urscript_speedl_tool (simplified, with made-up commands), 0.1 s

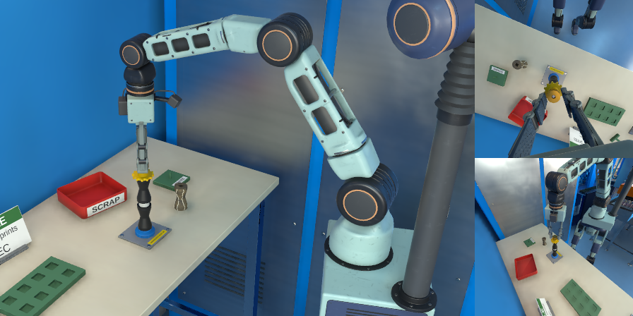R -200 793 1387, -1 100 0, 14 0 -99, 37. Base. Camera 1865, 2 49 87, 100 -4 0

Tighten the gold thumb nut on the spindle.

speedl(in_tool([0.000, 0.000, 0.000, 0.00, 0.00, -2.05]), a=5)
rq_move(187)
set_base([0.000, 0.000, 0.00])
